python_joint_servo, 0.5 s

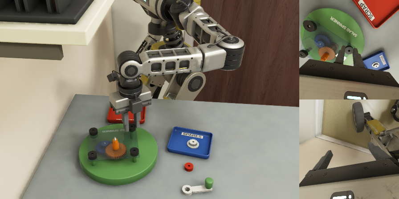R joints -40 9 -2 80 9 -39 0, 42 -272 459, 0 0 -100, 0 100 0, 110. L joints 57 85 -57 101 -93 91 106, 376 462 920, 0 0 -100, -100 -1 0, 24. Torso joints 386. Base. Camera 660 1136 1532, -37 -73 -58, -89 45 0
right.servo_j([-0.706, 0.158, -0.028, 1.396, 0.163, -0.689, -0.002])
right.gripper.move(0.110)
left.servo_j([0.999, 1.484, -0.995, 1.759, -1.617, 1.584, 1.845])
left.gripper.move(0.024)
torso.move(0.386)
base.move(0.000, 0.000, 0.000)

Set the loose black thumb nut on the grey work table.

right.servo_j([-0.700, 0.158, -0.029, 1.385, 0.164, -0.683, -0.003])
left.servo_j([1.009, 1.485, -1.013, 1.764, -1.620, 1.576, 2.789])
left.gripper.move(0.000)
torso.move(0.387)
